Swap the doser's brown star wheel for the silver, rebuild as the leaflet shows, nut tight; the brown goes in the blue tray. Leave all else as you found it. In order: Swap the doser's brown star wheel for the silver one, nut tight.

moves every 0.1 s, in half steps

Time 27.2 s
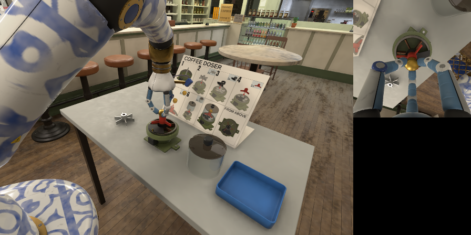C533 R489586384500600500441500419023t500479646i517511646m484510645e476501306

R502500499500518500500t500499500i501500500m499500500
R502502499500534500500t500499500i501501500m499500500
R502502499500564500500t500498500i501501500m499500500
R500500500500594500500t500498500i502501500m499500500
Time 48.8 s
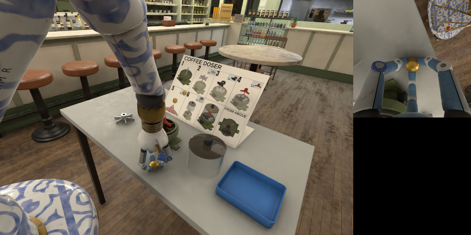C533 R484617348500600500401500517026t500479646i519511646m482510646e469492297

Rt500498500i502501500m498501500
Rt500495500i504502500m495503500
Rt500495500i504502500
hold
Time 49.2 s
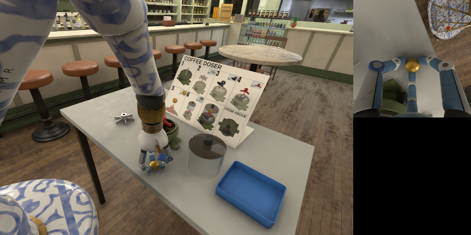C533 R484617348500600500401500516035t500474646i523513646m478513646e469492297

hold
Ri501501501
hold
Rm499500500
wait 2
R500476500500502500500
R500450500500506500500
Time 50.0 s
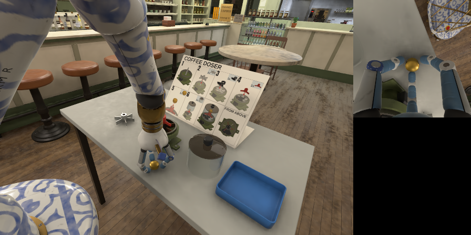C533 R484615348500600500401500517039t500472646i525514647m476514646e468491296

R501436502500518500500
R500434504500530500500
R502434511498536501500
R503432517498538501500
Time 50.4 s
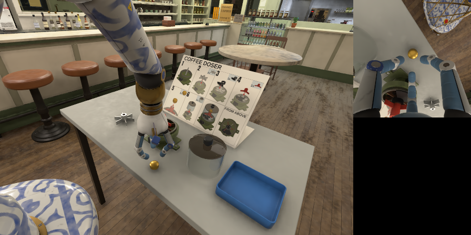C533 R484601349501600500407501535039t500472646i525514647m476514646e460485292

R504434526501538502500
R506436534501538502500i498499499
R507444544500538500500i499500500
R507454552500538500500
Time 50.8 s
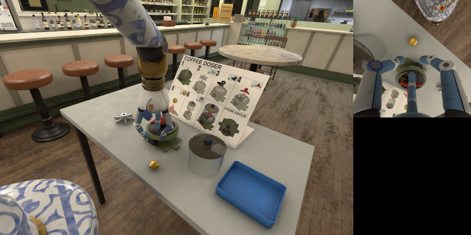C533 R485587356500600500420500560039t500472646i524514646m476514646e455483293

R509464559500540500500
R512470565500540500500
R513480569500538500500
R511490570502538499500
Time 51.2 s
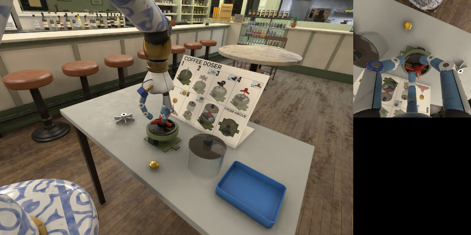C533 R487581370500600499441501581039t500472646i524514647m476514646e458487301

R509500571502538499500
R511508566502536499500
R508528546502528499500
R504546523502520499500
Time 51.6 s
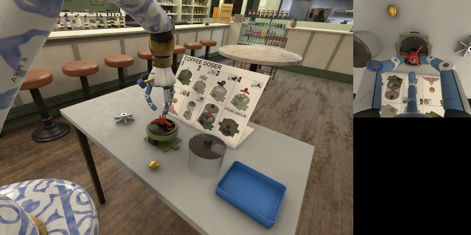C533 R489583383500600499464501593039t500472646i524514647m476514646e462493311

R501556509
R499552503
R500532500
hold
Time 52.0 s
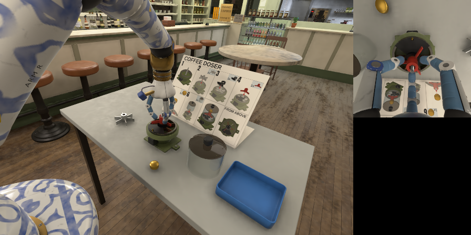C533 R489593384500600499468501595039t500472646i524514647m476514646e464496315

hold
Rt500502501i497498500m502500501
Rt500504501i495497500m504498501
Rt500504500m504498500
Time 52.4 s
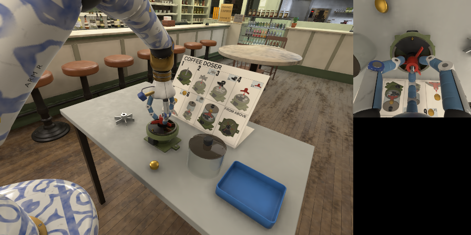C533 R489593384500600500468500595035t500474647i522513647m477513647e464496314

Rt500506500i495497500m505497500
Rt500506500i495497500m505497500
Rt500505500i495497500m505497500
Rt500500499i500500499m505497499
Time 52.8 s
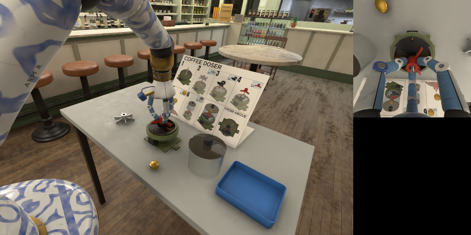C533 R489593384500600500468500595025t500479647i518511648m482510647e464496314

Rt500504498i495497497m504498498
Rt500509496i489494494m509495495
Rt500510497i488493495m510494495
hold
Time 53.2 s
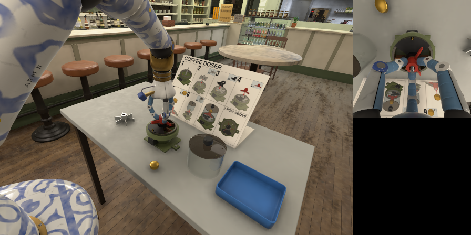C533 R489593384500600500468500595023t500480647i517510647m483510647e464496314

hold
Ri489493495
hold
hold
R500476500
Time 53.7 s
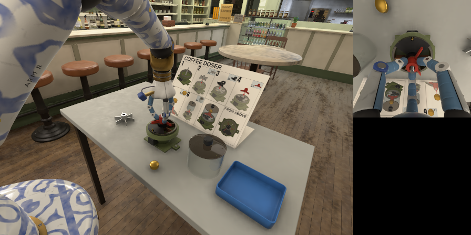C533 R489593384500600500468500595023t500480647i517510647m483510647e464496314

R500454500
R500440500
R497438499t500510496i488492494m511494495e493486483
R479448500t500509496i489492494m509495495
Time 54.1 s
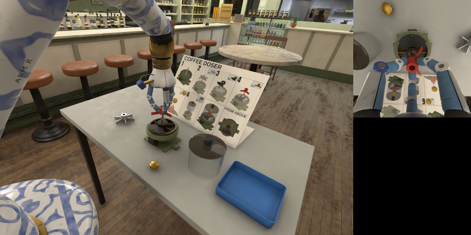C533 R489582384500600500468500595023t500481647i517510647m483510647e462493311

R456464500t500510496i488492494m511494495
R427484501t500508496i489493494m509494495
R409504500i489493495m509494496
R403526501
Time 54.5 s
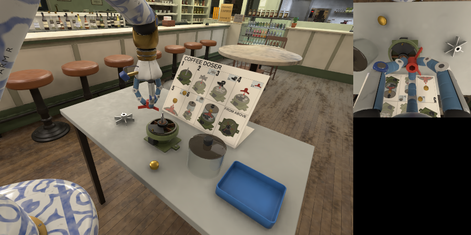C533 R475578384501600500468501595023t500480647i517510647m483510646e456489309

R407542504501502502500t500510496i488492494m510494495
R420560503t500509496i489492494
R436574501t500510496i487491494m511493495
R453590500t500511496i486491493m512493494
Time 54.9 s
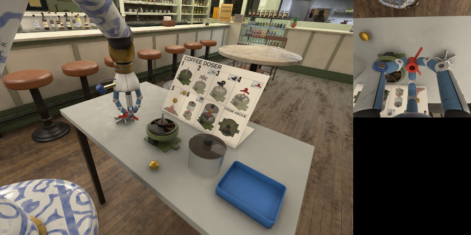C533 R458590384501600500469500595023t500480647i517510647m483510646e451489313

R467598499t500512495i485491492m513492493
R481592499
R491578501
R496562500
